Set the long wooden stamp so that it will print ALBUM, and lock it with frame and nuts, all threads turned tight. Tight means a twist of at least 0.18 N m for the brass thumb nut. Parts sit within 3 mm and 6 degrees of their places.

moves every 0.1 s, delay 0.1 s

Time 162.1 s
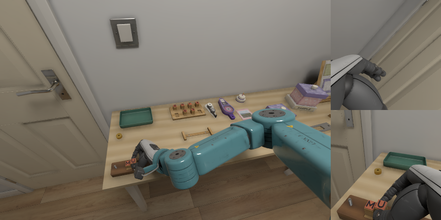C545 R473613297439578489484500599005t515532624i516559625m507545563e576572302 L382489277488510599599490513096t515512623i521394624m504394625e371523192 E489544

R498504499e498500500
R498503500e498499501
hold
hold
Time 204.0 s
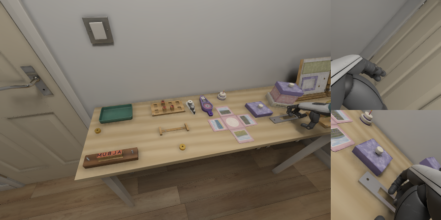C545 R653613345500600500477500597029t516516607i516578608m506544574e628563260 L382489277488510599599490513096t515512623i521394624m504394625e371523192 E489544

R500470500
R500475500
R500484500
R500492500
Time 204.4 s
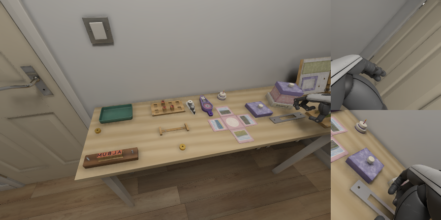C545 R654603345500600500477500597029t516516607i516578608m506544574e629558259 L382489277488510599599490513096t515512623i521394624m504394625e371523192 E489544

hold
hold
hold
B503497500
B511487499
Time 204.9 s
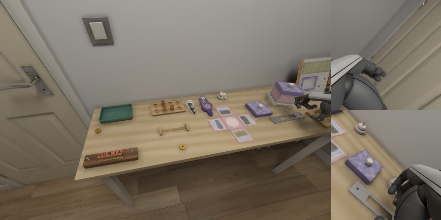C544 R654602345500600500477500597029t516516607i516578608m506544574e630558259 L382489277488510599599490513096t515512623i521394624m504394625e371523193 E489544

B520476498
B526469498
R501502501 B524471498
B516481499
